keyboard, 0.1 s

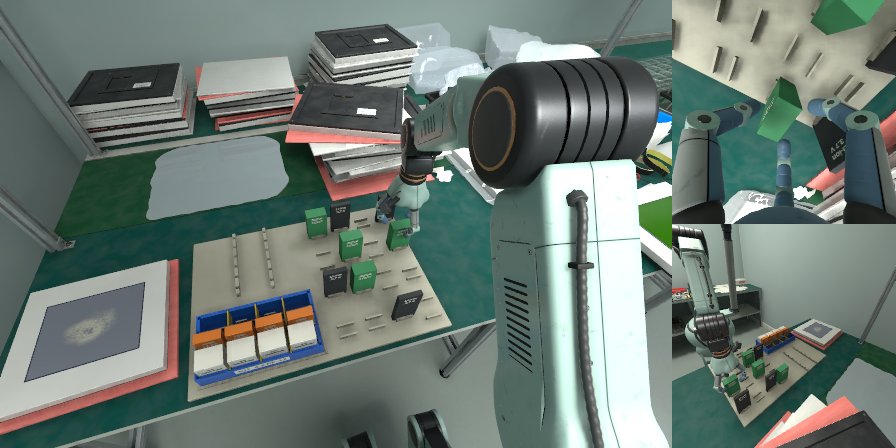R 167 589 518, -1 100 -1, -27 0 96, 61, tips 0 -39 147, 34 20 146, -33 19 147. Base. Camera 1437, 0 75 66, 100 0 0

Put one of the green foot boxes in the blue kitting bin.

> f2 x1
